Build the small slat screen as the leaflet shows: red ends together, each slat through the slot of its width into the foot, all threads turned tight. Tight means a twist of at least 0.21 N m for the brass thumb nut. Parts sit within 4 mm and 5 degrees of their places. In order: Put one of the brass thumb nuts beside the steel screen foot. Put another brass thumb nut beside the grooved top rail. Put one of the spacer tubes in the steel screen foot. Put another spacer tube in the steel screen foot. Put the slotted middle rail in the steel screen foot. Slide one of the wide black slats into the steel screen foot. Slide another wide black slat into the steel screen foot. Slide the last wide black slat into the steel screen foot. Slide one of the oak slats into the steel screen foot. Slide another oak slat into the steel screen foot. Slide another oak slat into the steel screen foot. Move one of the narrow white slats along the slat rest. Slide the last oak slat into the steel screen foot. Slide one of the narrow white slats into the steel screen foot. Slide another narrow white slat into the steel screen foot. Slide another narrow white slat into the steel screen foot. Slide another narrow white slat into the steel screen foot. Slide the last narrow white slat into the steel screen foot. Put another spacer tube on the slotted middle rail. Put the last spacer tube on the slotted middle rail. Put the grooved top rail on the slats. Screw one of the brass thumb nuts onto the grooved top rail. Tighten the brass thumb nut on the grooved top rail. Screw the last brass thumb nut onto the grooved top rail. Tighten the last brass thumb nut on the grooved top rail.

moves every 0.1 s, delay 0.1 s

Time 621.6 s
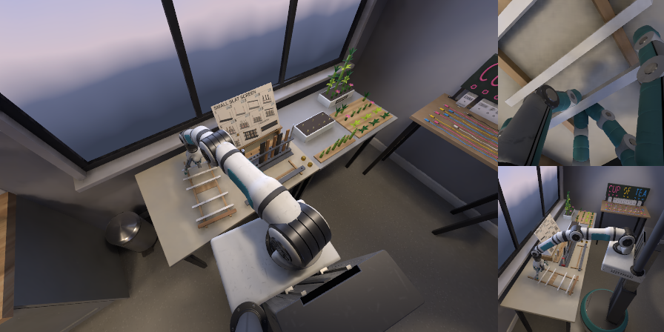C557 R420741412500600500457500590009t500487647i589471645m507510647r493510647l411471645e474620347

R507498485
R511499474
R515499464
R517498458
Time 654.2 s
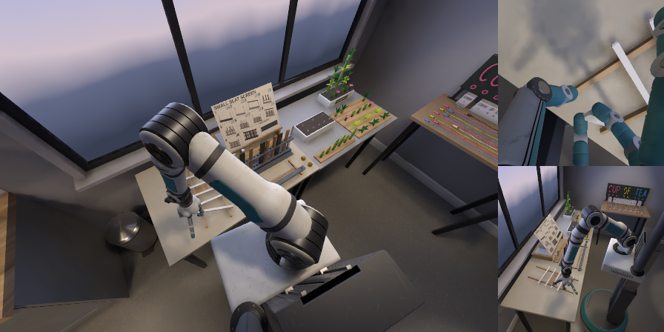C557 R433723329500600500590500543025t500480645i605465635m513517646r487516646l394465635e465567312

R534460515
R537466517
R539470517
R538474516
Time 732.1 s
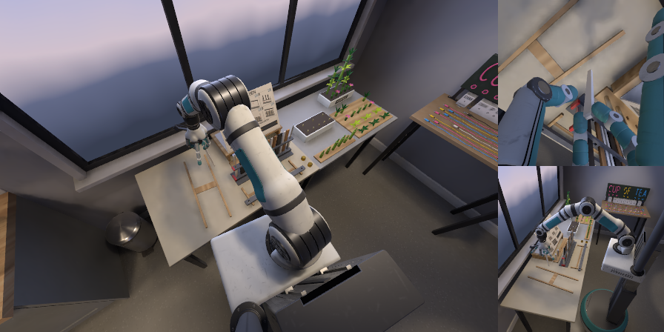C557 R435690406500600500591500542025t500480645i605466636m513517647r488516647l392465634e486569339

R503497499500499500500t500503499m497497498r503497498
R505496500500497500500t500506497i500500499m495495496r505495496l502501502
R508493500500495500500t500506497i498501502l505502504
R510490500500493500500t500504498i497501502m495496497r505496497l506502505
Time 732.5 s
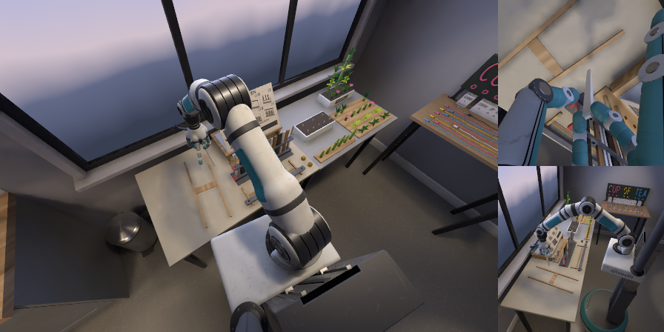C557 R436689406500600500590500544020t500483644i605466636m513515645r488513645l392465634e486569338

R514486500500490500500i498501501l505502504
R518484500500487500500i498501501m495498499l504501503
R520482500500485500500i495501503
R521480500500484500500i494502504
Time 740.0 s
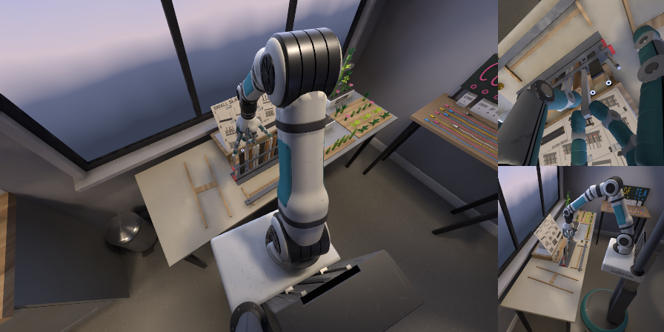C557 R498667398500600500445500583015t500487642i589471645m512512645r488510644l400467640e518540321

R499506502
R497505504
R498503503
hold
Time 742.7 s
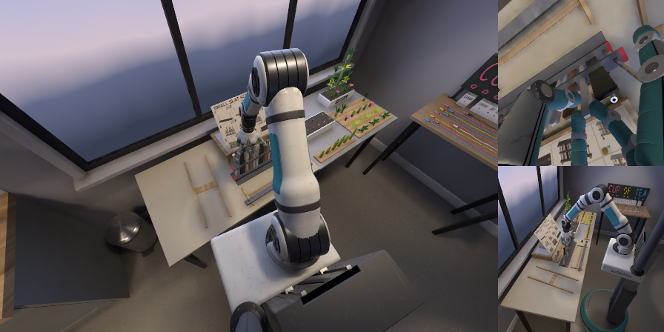C557 R497694403498600494440504580015t500487642i589471645m512512645r488510644l400467640e515555340

R503499497t500484504i522493485m505512502r494513502l490497492
R502499497m505511502r494512502
R501499498i511497491m504507501r494510502l493498494
Rm504505501r495508501l496499496
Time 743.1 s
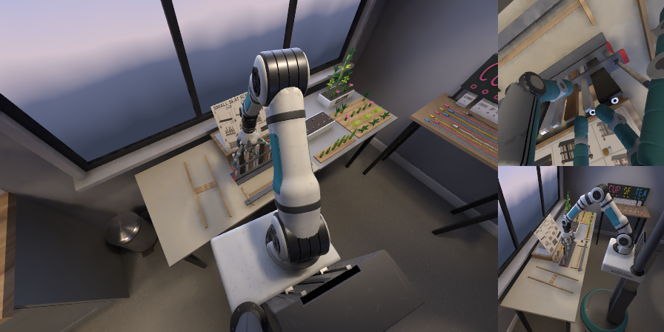C557 R498694403498600494440503580039t500471647i611464631m515522646r485522646l391465633e515555340

R501500499t500499500m504504501r495506501l496499496
Ri503499497m504504501r499500500
Rr501497500l498499498
Rr502497500l498499498
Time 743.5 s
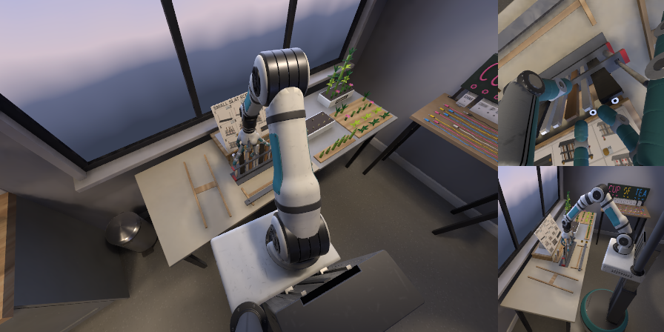C557 R498694402498600494440503580047t500469647i611464631m517525646r480527647l391465633e515555340

Ri502499498m501500500
R501498499m499498500l496499496
R501493499m498498500
R501487501i500499500
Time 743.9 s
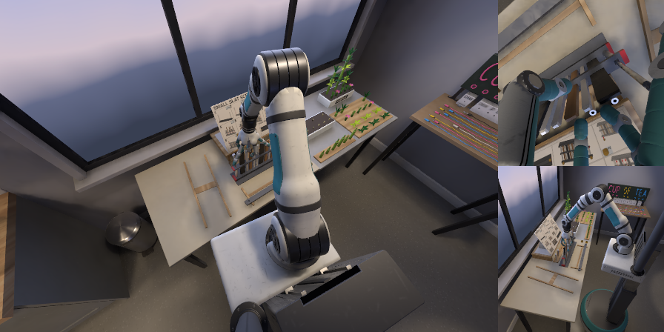C557 R498694402498600494440503580047t500469647i613463629m519526647r482525647l391465633e515555340

R499479506i499500500
R496476514t500502500m499498500r501498500
R492483526t500505500m497496500r503496500
R490496535500502500500t500505500i501500499m497496500r503496500
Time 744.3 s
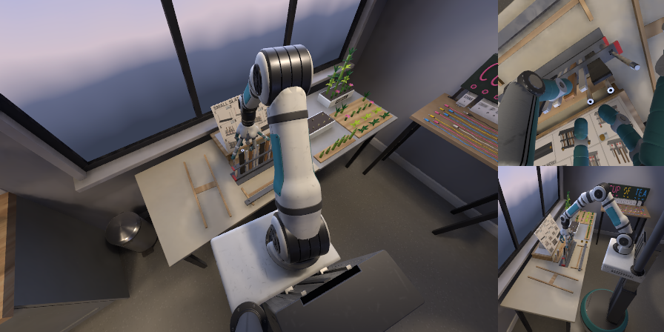C557 R497686406498600495440503580045t500470647i612463630m518525647r482525647l391465633e515552338

R490513535501504500500t500505500m497495500r503496500
R491529530502506499500t500503499m498497499r502497499l497499497
R493540525502507499500t500506497i498501502m496495497r504495497l499499499
R494545522503508500500t500501500i500500501m499499500r501499500l496498496
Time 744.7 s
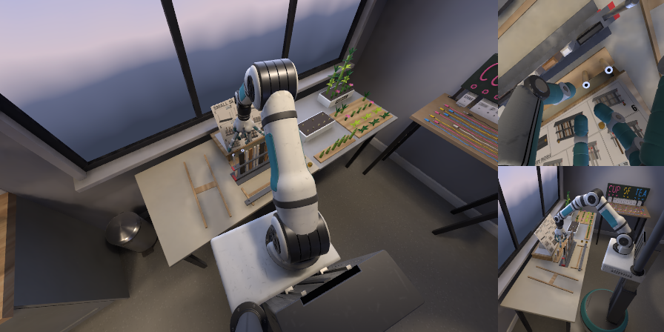C557 R492691420499600495445503583033t500476646i613463629m515520647r485520647l391465633e512563347

R494547519503508500500t500502499i499500501m498498499r502498499l497499497
R495546516503508499500t500504498i495501504m497496498r502496498l501500501
R498538509503506499500t500498501i501500500m501501501r499501501l496499496
R500527502502504500500l496499496
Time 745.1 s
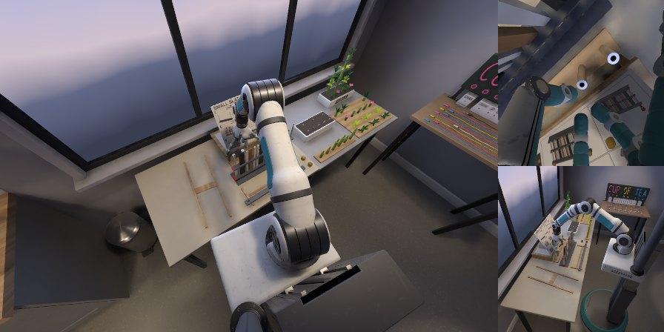C557 R489714430500600498456501590023t500481644i610464632m511516645r488516644l391465633e509581357

R500512499
R500503499501501500500t500499501l496499496
hold
hold
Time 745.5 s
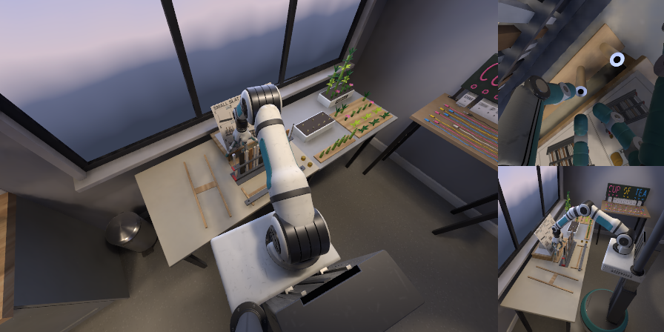C557 R489719431500600500459500591031t500476647i613464629m514519647r486519647l390464632e508586359

R501504499
R501510498
R501516499
R501518500
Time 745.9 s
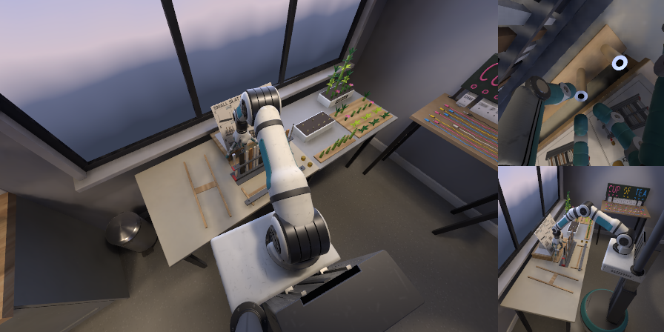C557 R489722430500600500459500591031t500477647i613464629m514519647r486519647l389464631e508588359

R501516499
R501511499
hold
R501500499
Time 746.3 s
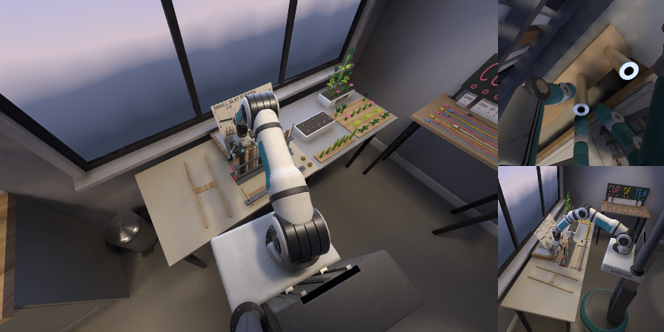C557 R489729430500600500459500591031t500477647i613464629m514519647r486519647l389464631e508593361

Rt500502500m499499500r501499500l498499498
Rt500505500m497496500r503496500
Rt500505500
Rt500505500m497496500r503496500
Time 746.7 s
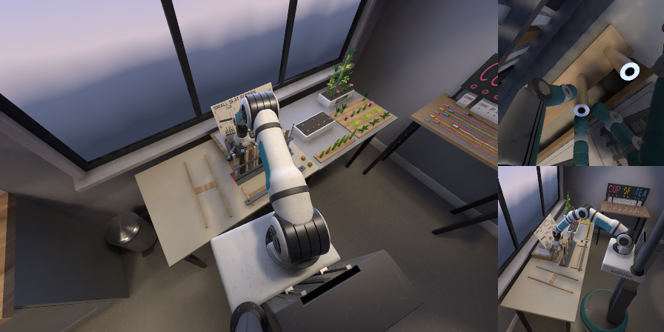C557 R489729430500600500459500591025t500480647i613464629m512517647r488517647l389464631e508594361

Rt500505500m497496500r503496500
Rt500505500m497496500r503496500
Rt500505500m497495500r503496500
Rt500501499m499499499r501499499
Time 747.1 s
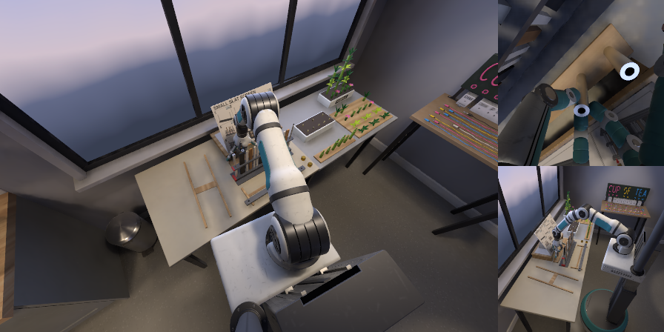C557 R489729430500600500459500591016t500485647i613464629m510513647r490513647l389464631e508594361

Rt500510494i498501502m494492495r506493495l500500499
Rt500519487i494502505m489486489r510486489l503501502
Rt500525482m486481484r513481485l505502504
R500496499t500523484i494502505m486482485r513482486l505502504
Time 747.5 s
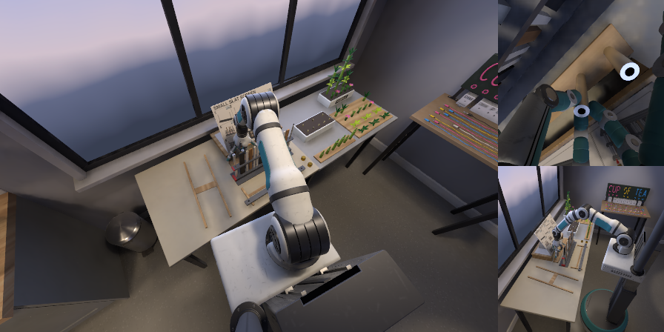C557 R489729430500600500459500591012t500487646i609465632m509511647r492511646l393465635e508594361

R501491499i494502505l503501503
R501485499i494502505l502500501
R501479499i494502504
R502468500i493502504l502501501
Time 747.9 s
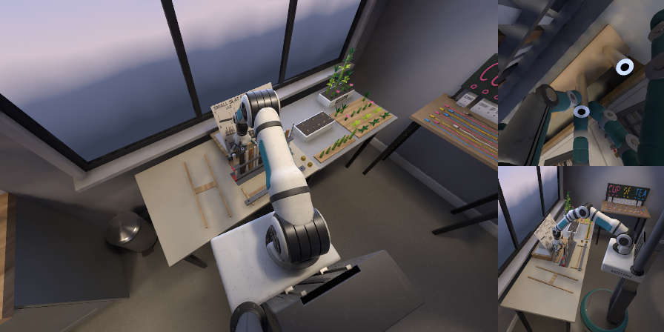C557 R489725430500600500459500591011t500488645i602467638m509511646r491511646l400467640e508591360

R505460501500501500500i493502504l504502503
R514457505500503500500i493502504l505502503
R524458510500505500500i493502504
R532460513499506500500
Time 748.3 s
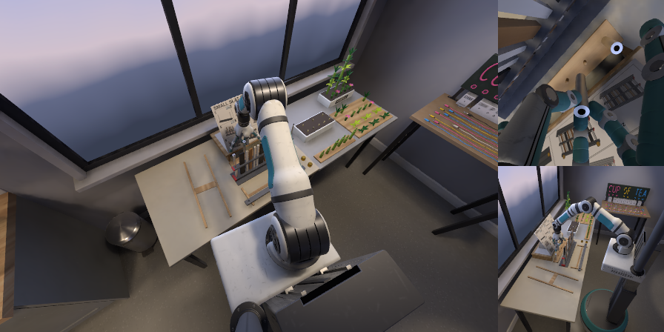C557 R493707432500600501462499592011t500488645i594470643m509511646r491511646l404469642e511580357

R535461514499507500500i496501502l503501501
R535461514500507500500
R535461514500507500500l503501501
R536463514500507500500t500522485m485483485l504501502
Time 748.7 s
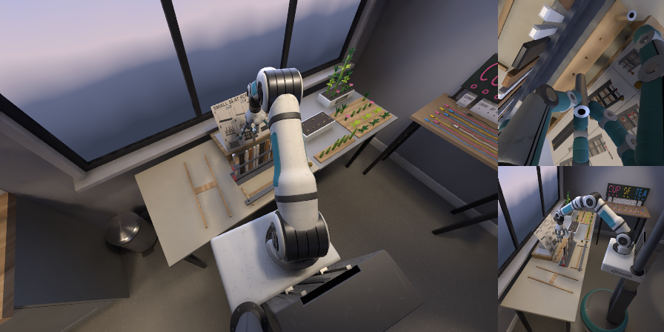C557 R508690439500600500472500596011t500488645i589471645m509511646r491511646l408470644e519572354

R537465515500507500500
R538467516500507500500
R540471516500507499500
R542475517500507499500
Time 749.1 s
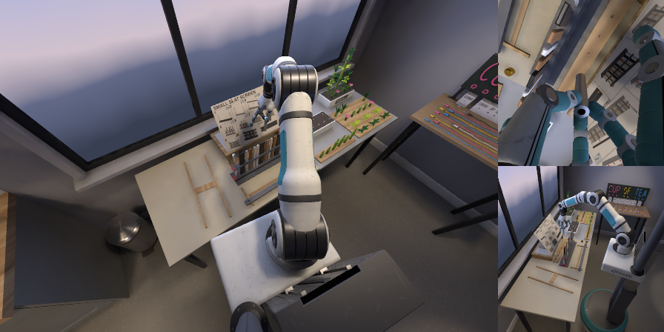C557 R524675446499600500482500598011t500488645i589471645m508511646r491511646l411471645e527569353

R544478518500508500500
R545480518500508500500
R545483517500507500500
R542485512500507500500r514484486
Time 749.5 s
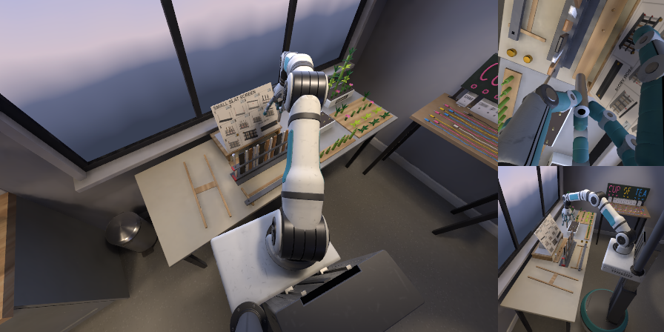C557 R544666455500600500494500600011t500488645i589471645m508511646r491511646l411471646e535575356

R537488504500507499500
R530491492501507499500
R523494482501507500500
R516496481500506500500
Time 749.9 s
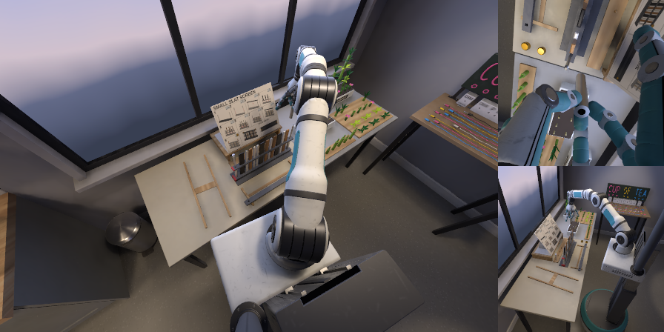C557 R559662454500600500505500600011t500488645i589471645m508511646r492511646l411471646e542578357

R510498484500504499500
R504500491
hold
hold
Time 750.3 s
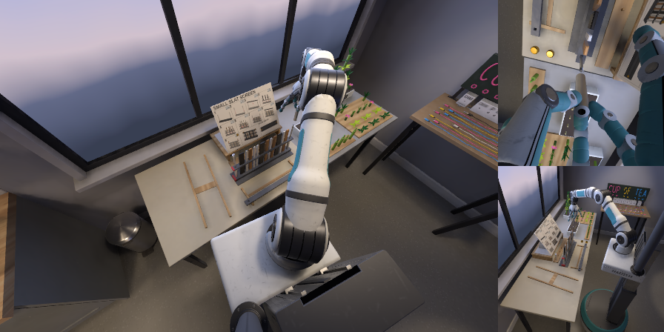C557 R563662450500600500510500600011t500488645i589471645m508511646r492511646l411471646e544572353

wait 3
R499498498
hold
R499498498
hold
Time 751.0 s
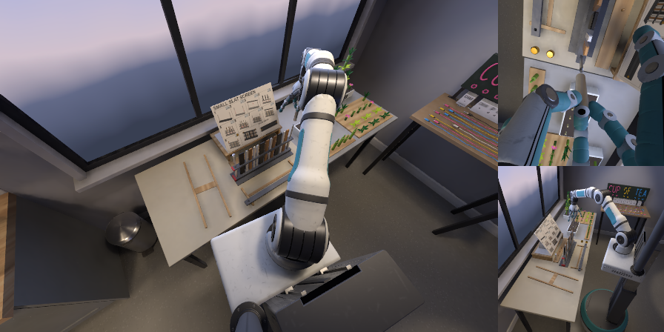C557 R563662450500600500510500600011t500488645i589471645m508511646r492511646l411471646e544571353

hold
R499504499
R499509499
R499512499
R499513499
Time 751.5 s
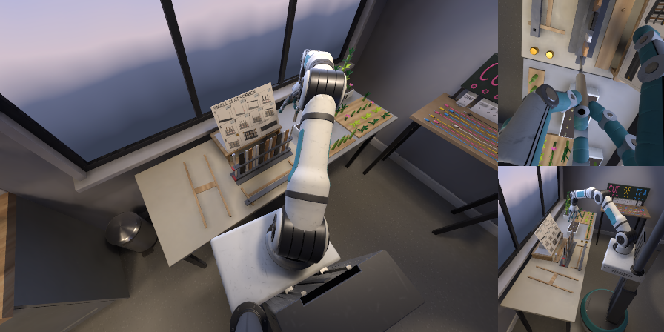C557 R563664450500600500510500600011t500488645i589471645m508511646r492511646l411471646e544572353

R499511499
R500508499
R500506498
R500504498
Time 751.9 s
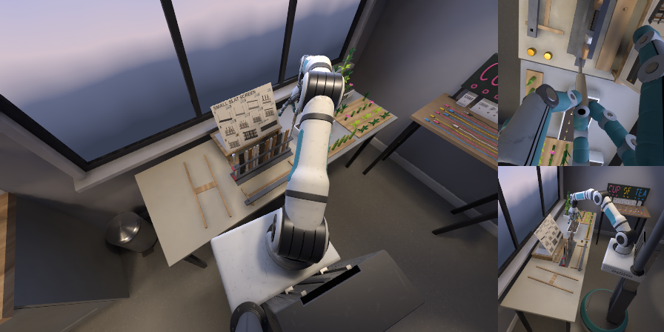C557 R563669450500600500510500600011t500488645i589471645m508511646r492511646l411471646e544574355

hold
hold
hold
R500506498501500501500t500517490m487486488r512488490
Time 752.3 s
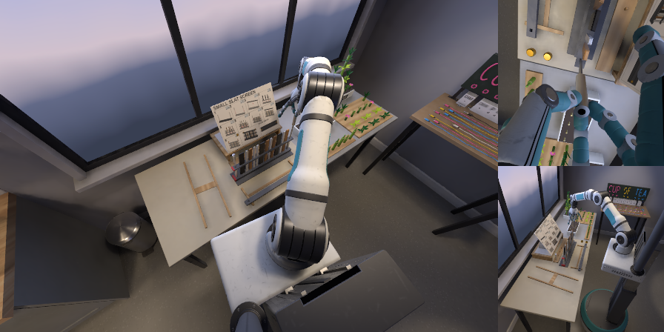C557 R563671450500600500510500600011t500488645i589471645m508511646r492511646l411471646e544575355

R500515498t500513492m489489490r510490492
R500526497501500501500t500511494m490491492r508492494
R500534498t500509495m491492493r507494495
R501539498t500508496m492493494r507494496
